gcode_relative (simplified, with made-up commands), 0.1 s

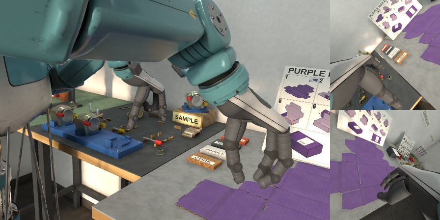R 520 -237 146, 0 0 -100, 100 0 0, 17, tips 15 31 124, 21 62 126, 4 63 125. L 380 83 128, 0 0 -100, -76 -65 0, 69, tips 15 11 123, 15 -103 125, 6 -42 77. Base. Camera 352 -596 335, 10 96 -25, 99 -8 6

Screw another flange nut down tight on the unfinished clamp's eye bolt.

T1 G91 G1 X0.0 Y0.0 Z0.0 A0.0 B0.0 C0.0 S17.2
T2 G91 G1 X0.0 Y0.0 Z0.0 A0.0 B0.0 C0.0 S69.4
T2 M100 (index) 0.2 2.6 0.6
